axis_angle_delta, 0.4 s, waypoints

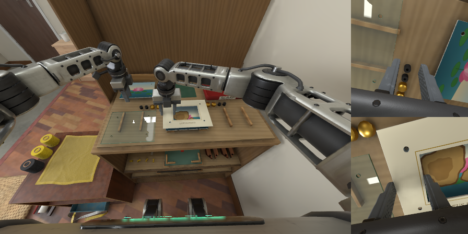R 483 27 858, 0 0 -100, 5 -100 0, 47. L 567 226 883, 0 0 -100, 100 4 0, 32. Base. Camera 116 -2 1272, 63 -1 -78, -2 -100 0

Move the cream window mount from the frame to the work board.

right position: 0.1 -4.5 2.0; rotation: -0.62 0.74 -0.26 0.1; gripper: 4.4
left position: 0.0 0.0 0.0
base: 0.0 0.0 0.0
